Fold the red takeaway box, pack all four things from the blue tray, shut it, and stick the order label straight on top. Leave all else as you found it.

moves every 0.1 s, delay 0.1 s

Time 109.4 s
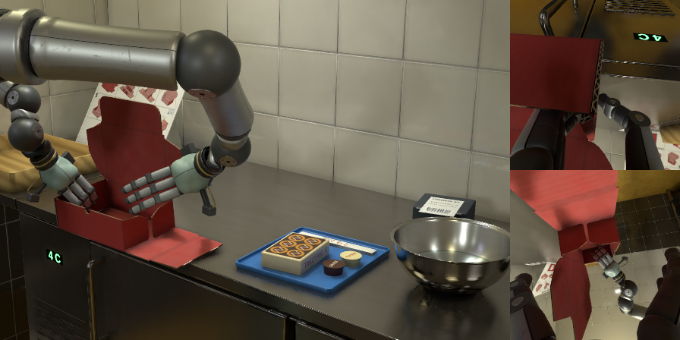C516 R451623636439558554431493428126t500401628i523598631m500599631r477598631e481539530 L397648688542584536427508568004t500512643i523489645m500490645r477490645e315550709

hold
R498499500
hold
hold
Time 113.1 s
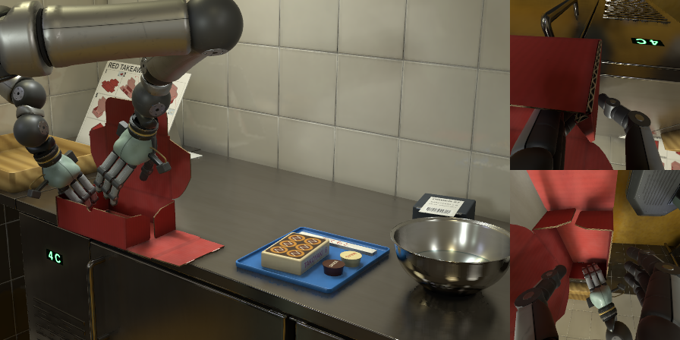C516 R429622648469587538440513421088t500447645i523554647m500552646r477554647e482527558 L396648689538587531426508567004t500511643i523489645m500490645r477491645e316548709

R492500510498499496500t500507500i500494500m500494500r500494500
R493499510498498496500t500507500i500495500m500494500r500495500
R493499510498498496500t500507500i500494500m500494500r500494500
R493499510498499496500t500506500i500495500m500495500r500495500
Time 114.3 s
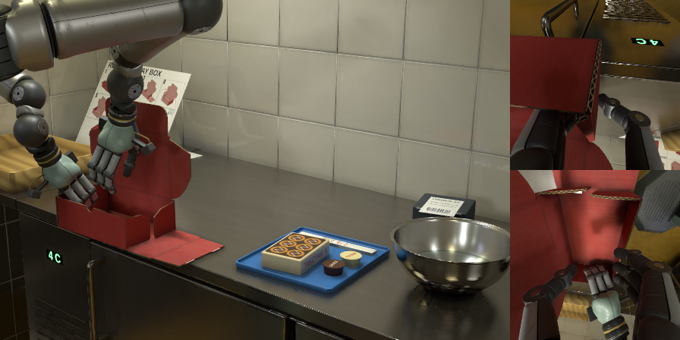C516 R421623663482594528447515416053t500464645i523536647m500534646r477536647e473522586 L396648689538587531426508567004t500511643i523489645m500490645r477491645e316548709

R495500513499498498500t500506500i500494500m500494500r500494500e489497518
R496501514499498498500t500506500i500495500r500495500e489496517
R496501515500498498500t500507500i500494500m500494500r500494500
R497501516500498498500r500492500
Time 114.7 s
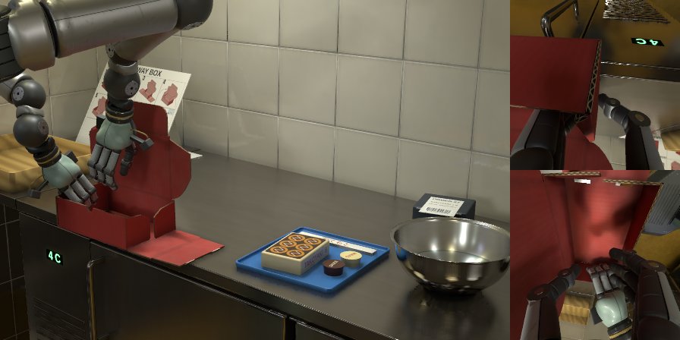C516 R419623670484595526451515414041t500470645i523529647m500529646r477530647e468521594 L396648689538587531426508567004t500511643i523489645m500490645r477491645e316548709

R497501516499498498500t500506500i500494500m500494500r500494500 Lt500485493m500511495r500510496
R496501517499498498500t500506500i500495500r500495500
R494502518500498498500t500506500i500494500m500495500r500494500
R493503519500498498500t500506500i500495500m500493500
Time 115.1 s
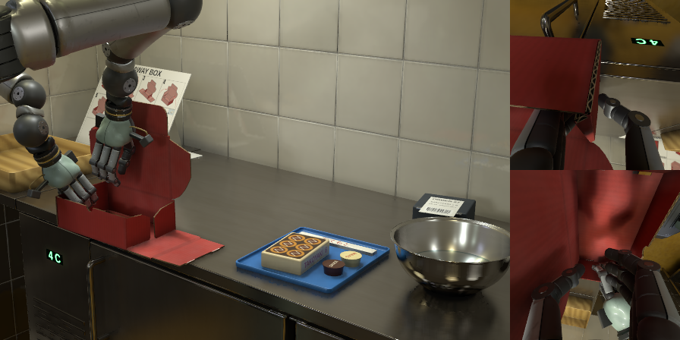C516 R418624678486596524454515413029t500476645i523523647m500523646r477523647e463521601 L396648689538587531426508567003t500511643i523489645m500490645r477491645e316548709

R491503519500498498500t500506500i500494500r500494500
R488503521500498499500t500506500i500495500m500493500r500495500
R483504524500498499500t500506500i500495500r500495500
R473507529t500506500i500495500m500496500r500495500
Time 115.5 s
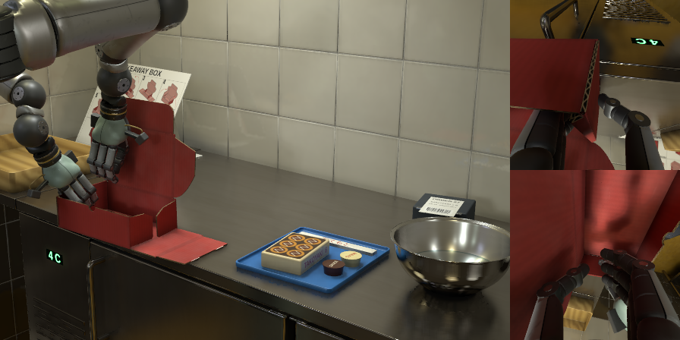C516 R413626687487596523457516411015t500483645i523517647m500516646r477516647e456523609 L396648689538587531426508567003t500511643i523488645m500490645r477491645e316548709

R466509531500499499500t500506500i500495500m500495500r500495500 Li500509497
R476506520t500505500i500495500r500495500
R492501506t500505500i500495500m500495500r500495500
Rt500505500i500495500m500495500r500495500
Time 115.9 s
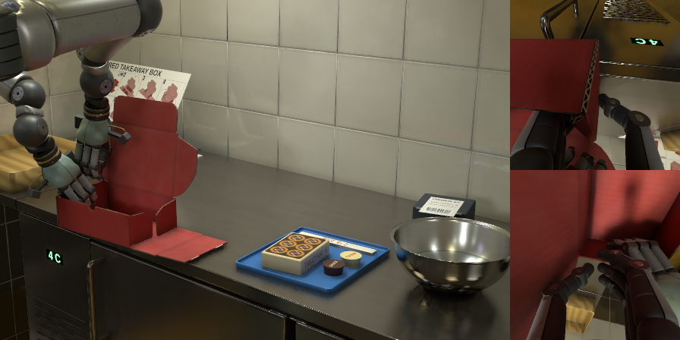C516 R402629697489597523458516410003t500490645i523511647m500511646r477511647e443527620 L396648689538587531426509567003t500511643i523489645m500490645r477491645e316548709

Ri500495500m500495500r500495500
Ri500495500m500495500r500495500
R500501499t500507497i500496499m500496499r500496499
R501505499t500505498i500498499m500497499r500498499
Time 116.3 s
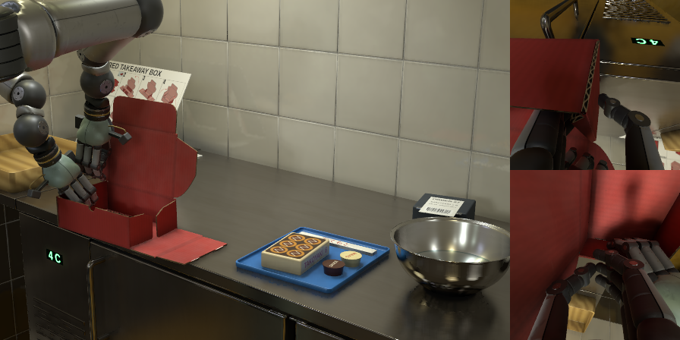C516 R402629697488597523458516411000t500493645i523506647m500508647r477505647e443527620 L396648689538587531426509567003t500512643i523489645m500490645r477491645e316548709

R502509498t500504498
R502510498
R502509498
R501508499m500496498
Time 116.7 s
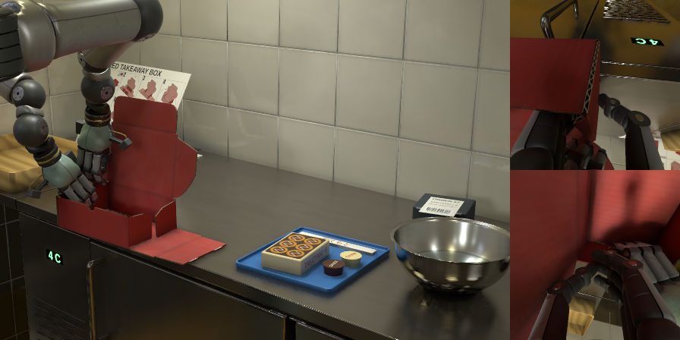C516 R403633697488597523458516411000t500495645i523504646m500509648r477504646e443529620 L396648689538587531426509567003t500512643i523489645m500490645r477491645e316548709

R501509499t500506497i500498499m500494498r500498499
R502511499t500515492i500494497m500490496r500494497
R503512499t500522487i500490495m500487495r500490495
R503514500
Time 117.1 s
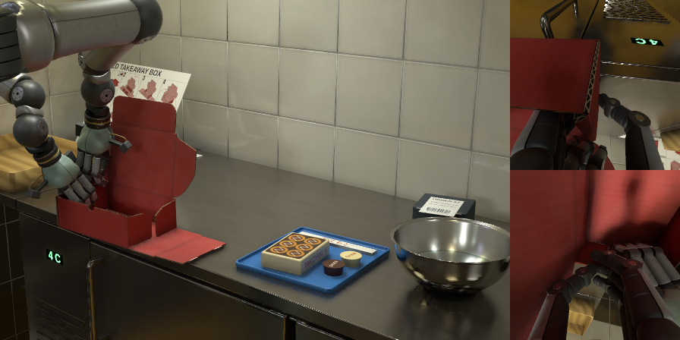C516 R402634697488596524458517411000t500496644i523501644m500508645r477501644e443531620 L396648689538587531426508567004t500512643i523489645m500490645r477491645e316548709

R502515499
Rt500518489
Rr500499500
hold
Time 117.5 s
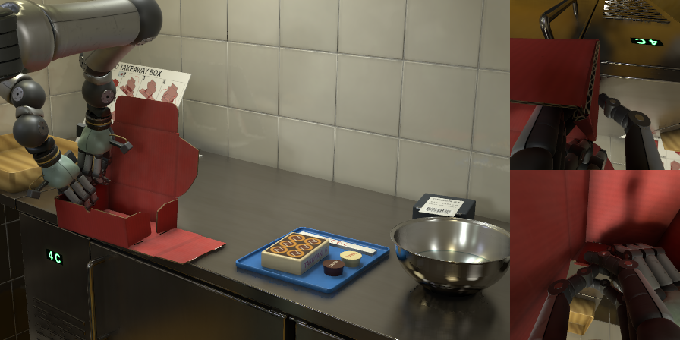C516 R402634697487596524458516411000t500498643i523494641m500510644r477494641e443531620 L396648689538587531426508567004t500512643i523489646m500490645r477491645e316549709

hold
Rt500514492i500502501m500487498r500502501 Lt500489495i500506497m500508496r500507497
Rt500512494i500503502m500488499r500503502 Lt500491497i500505498m500507497r500506498
Rt500510495i500504503m500489499r500504502 Lt500493497i500504498m500506497r500505498
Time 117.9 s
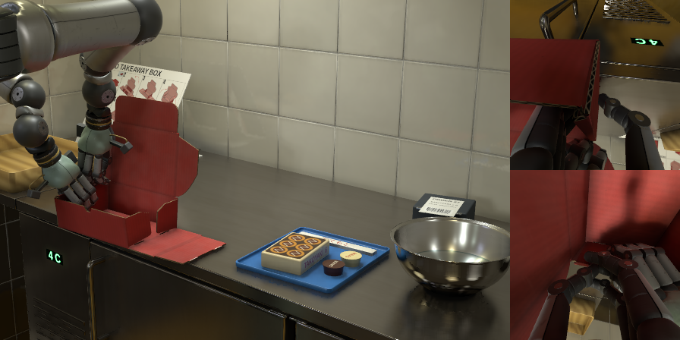C516 R402634697487596524458516411000t500498643i523495641m500510644r477495642e443531620 L396648689538587531426508567004t500512643i523488646m500490645r477491645e316549709

Rt500509495i500504502m500490499r500504502 Lt500495498i500504499m500505498r500504498
R502514498t500508496 Lt500495498i500503499
R502516498i500502501m500491500 Lt500496498r500503498
R502516499t500507497r500502501 Lt500496499m500504499
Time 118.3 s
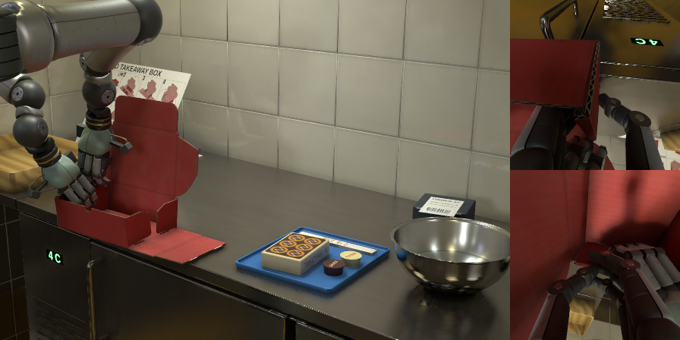C516 R403634697487596524458516411000t500498643i523499644m500509644r477498644e443531620 L396648689538587531426508567005t500513643i523488646m500490645r477491645e316549709

R502517499i500501501 Lt500495499m500505499r500504499
Lr500503499
R502517498499500499500i500501500m500492500
Rt500506497 Lt500493498r500503499
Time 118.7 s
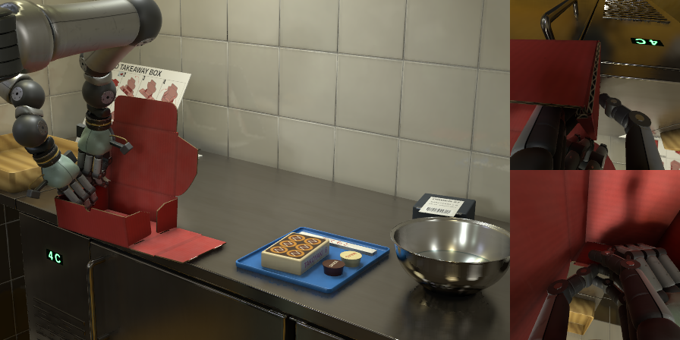C516 R402634697487596524458517411000t500498643i523500645m500509644r477500644e443532620 L396648688538587531426508567005t500513644i523488646m500490646r477491645e316549709

hold
hold
Lt500494498
hold
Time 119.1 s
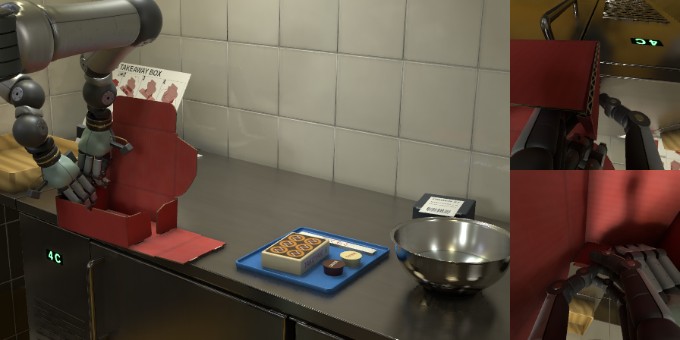C516 R403635697487596524458516411000t500497643i523501644m500509644r477500644e443532620 L396648689538587531426508567005t500513644i523488646m500490646r477491645e316549709

R502513499t500512494i500497499m500489499r500498499e494505503 Lt500488495i500506498m500508496r500507498
R502509499t500518490i500494497m500486497r500494497e496501503 Lt500482491i500510496m500512494r500510496
R501504499i500494497 Lt500481491
R501498499m500485497 Li500510496m500512495r500510496
R501491496500501500500t500515491i500499499m500488497r500499499 Lt500487494i500508497m500510496r500508497
